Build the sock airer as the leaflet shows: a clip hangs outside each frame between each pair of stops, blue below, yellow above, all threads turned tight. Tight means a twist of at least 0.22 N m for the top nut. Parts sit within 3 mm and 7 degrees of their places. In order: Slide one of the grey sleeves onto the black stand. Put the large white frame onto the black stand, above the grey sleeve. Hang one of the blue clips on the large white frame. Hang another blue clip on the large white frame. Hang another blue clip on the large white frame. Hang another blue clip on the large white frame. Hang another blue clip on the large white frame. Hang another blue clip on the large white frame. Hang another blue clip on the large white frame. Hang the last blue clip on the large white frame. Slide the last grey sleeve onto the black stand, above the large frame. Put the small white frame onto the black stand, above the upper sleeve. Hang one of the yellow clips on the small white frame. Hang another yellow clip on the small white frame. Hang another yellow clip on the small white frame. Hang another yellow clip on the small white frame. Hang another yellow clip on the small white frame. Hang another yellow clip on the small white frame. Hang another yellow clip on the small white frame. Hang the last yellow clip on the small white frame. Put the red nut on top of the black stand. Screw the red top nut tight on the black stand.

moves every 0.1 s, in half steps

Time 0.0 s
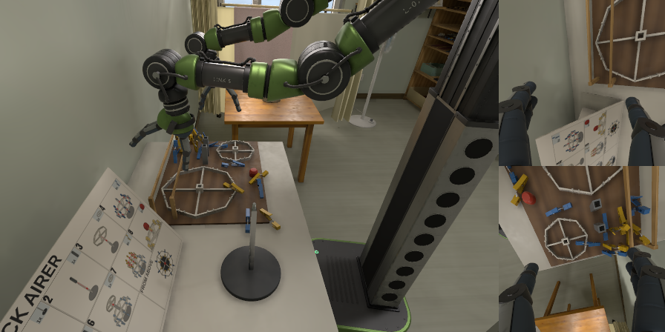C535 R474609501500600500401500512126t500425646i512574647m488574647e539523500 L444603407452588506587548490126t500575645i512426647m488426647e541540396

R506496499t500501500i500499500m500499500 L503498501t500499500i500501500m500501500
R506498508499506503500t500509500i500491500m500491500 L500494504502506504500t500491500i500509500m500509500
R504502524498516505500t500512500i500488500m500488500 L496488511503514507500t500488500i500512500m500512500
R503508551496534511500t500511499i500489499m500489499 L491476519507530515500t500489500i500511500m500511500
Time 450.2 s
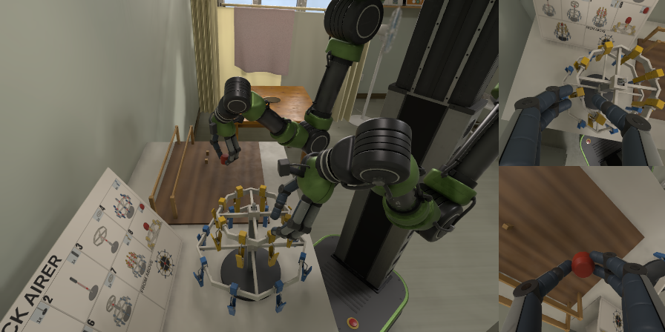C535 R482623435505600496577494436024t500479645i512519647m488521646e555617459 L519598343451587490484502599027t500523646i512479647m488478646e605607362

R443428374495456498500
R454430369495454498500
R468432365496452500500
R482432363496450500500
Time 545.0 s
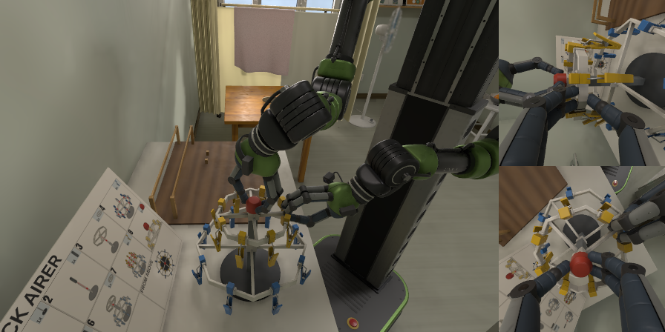C535 R507599358500600499587500451023t500477644i512517646m488517646e556567426 L527608360404525489525597503009t500514644i512488646m488488646e659578388

hold
hold
R502498504500500500500
hold
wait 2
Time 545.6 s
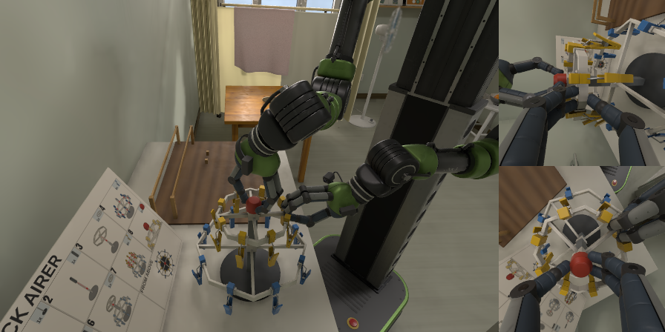C535 R507599358500600499587500450023t500477644i512517646m488517646e556567426 L527608360404525489525597503009t500514644i512488646m488488646e659578388

Rt500519493m500482493
Rt500509497i500492497m500491497
R500498504t500499500i500500501m500500501
Rt500498500i500502500m500502500
R500498504t500498500i500502500m500502500
R500498504t500497500i500503499m500503499
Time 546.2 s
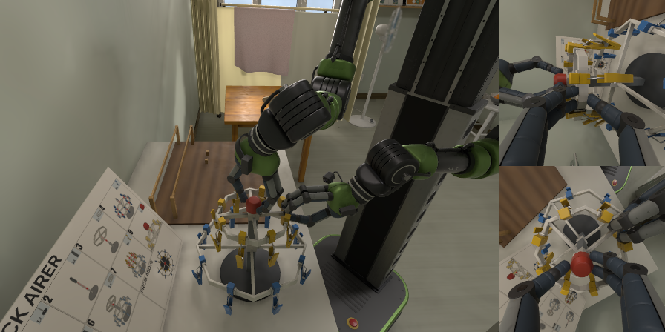C535 R506599358500600499587500450029t500474644i512520647m488520647e556567426 L527608360404525489525597503009t500514644i512488646m488488646e659578388

hold
R501498502500498500500t500501500
Rt500503500
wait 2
R501498502500476500500
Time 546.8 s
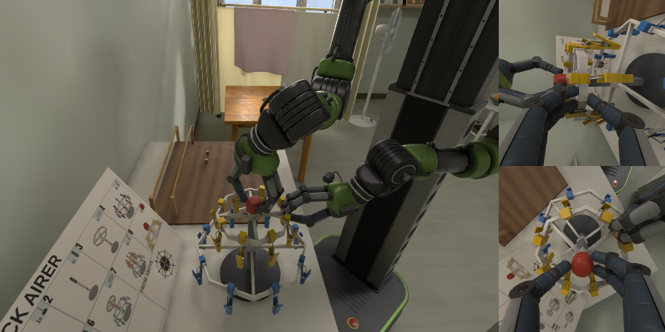C535 R506599358500600499587500451030t500475644i512522646m488522646e556567426 L527608360404525489525597503009t500514644i512488646m488488646e659578388

R498500501502440499500
R498500501502410499500
R499500503500396500500
R499498503498392501500
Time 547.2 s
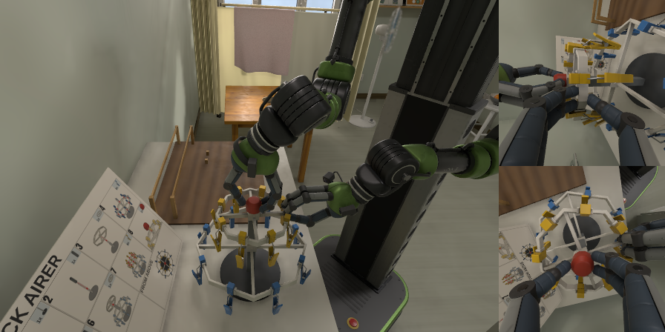C535 R506599358501600501599500485030t500475644i512522646m488522646e557570431 L527608360404525489525597503009t500514644i512488646m488488646e659578388

R502498504497392499500
R501498502497392499500
R501498502498392501500
R501498502498414501500
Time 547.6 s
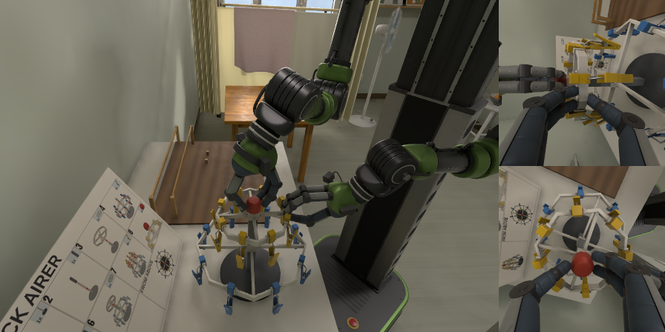C535 R506599358501600501584499555030t500475644i512522646m488522646e558573439 L527608360404525489525597503009t500514644i512488646m488488646e659578388

R501498502498450501500m500499500
hold
hold
hold
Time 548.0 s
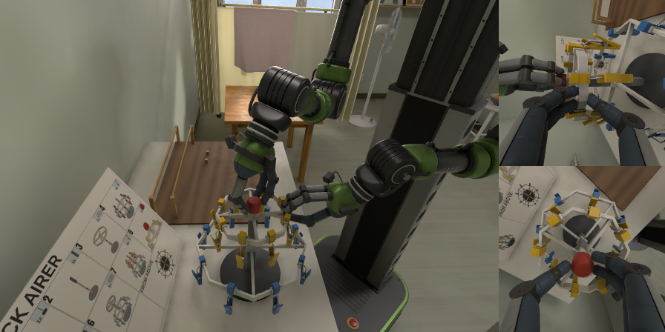C535 R506599358500600500570500572029t500475644i512522646m488522646e558574440 L527608360404525489525597503009t500514644i512488646m488488646e659578388

hold
Rt500503501i500497501m500496501
hold
Rt500498500i500496500m500501500
Rt500498500i500495500
Ri500494500
Rt500509498i500494498m500492498
Rt500515496i500491496m500488497
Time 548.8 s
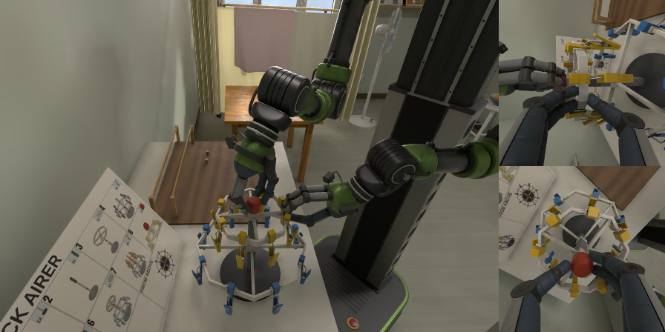C535 R506599358501600500570499572027t500476645i512518647m488521646e558574441 L527608360404525489525597503009t500514644i512488646m488488646e659578388

Rt500512496
Rt500512496i500491496m500490497
Rt500514495i500489496m500488496
R501498502500518500500t500515495i500488496m500487496
R501498502500554500500
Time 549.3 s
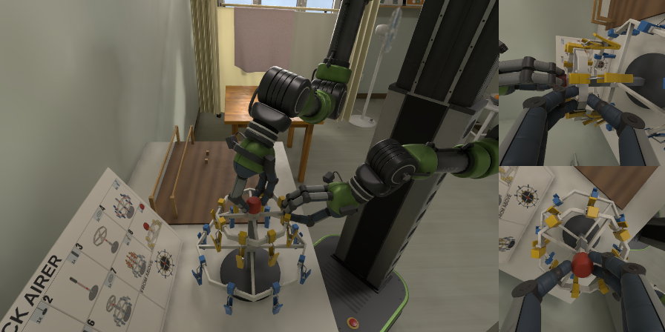C535 R506599358501600500574499568023t500478645i512517646m488520646e558574440 L527608360404525489525597503009t500514644i512488646m488488646e659578388

R503498501500586500500
R503498501501604502500
R503498501501610502500
R500498500501610502500t500517494i500487495m500485495
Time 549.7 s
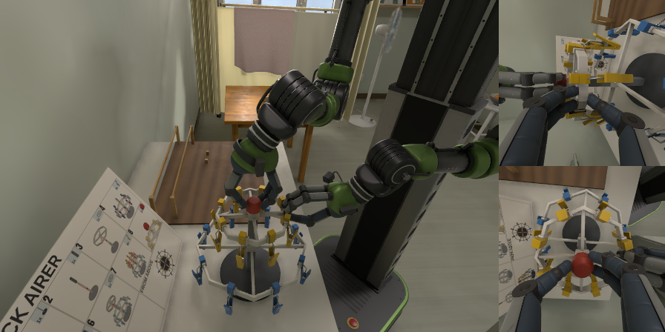C535 R506599358501600500598499522023t500478645i512517646m488520646e558572435 L527608360404525489525597503009t500514644i512488646m488488646e659578388

R500498500501610502500t500519492i500485494m500483494
R500498500501610502500t500521491i500483493m500481493
R500498500501590502500
R500498500501556502500t500520492
